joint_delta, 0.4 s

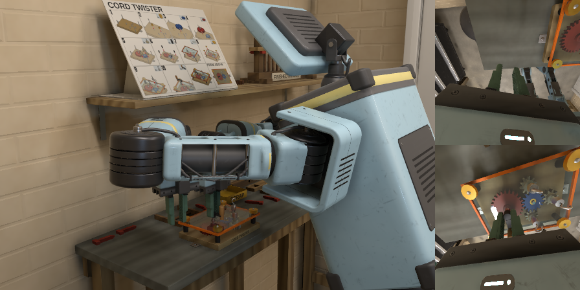R joints 105 0 -88 87 -98 91 -91, 426 84 77, -1 0 -100, -3 -100 0, 15. L joints 124 64 -102 128 92 -85 46, 386 278 127, 0 0 -100, -30 -96 0, 23. Torso joints 437. Base. Camera -363 1039 540, 61 -76 -21, -78 -63 -1

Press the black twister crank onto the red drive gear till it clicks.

R500498499506496499508485 L500501500500500500499500 B500500500
